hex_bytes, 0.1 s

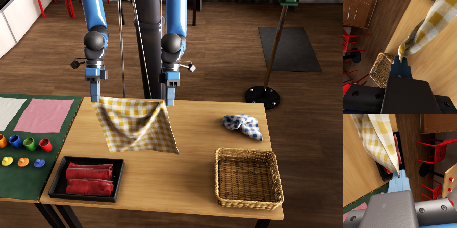R -325 791 861, -5 82 -57, -7 -57 -82, 2. L -32 790 829, -5 85 -52, -25 49 83, 3. Base. Camera 1156, -2 72 70, 100 3 0

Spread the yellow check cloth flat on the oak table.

8067CA811800800800FFF7E683B82A7F58077DDFFF800800800
